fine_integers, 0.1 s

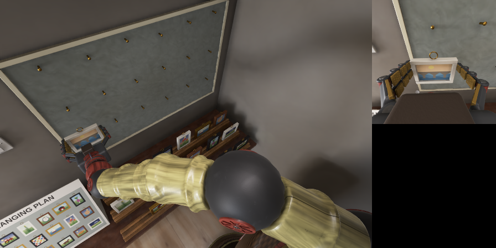R 824 339 441, 97 -2 -26, -2 -100 1, 119. Base. Camera 257 293 1037, 49 -39 -78, -62 -79 1
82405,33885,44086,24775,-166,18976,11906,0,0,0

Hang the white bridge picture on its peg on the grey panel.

85006,33711,45790,24775,-106,19009,10796,18,-22,3
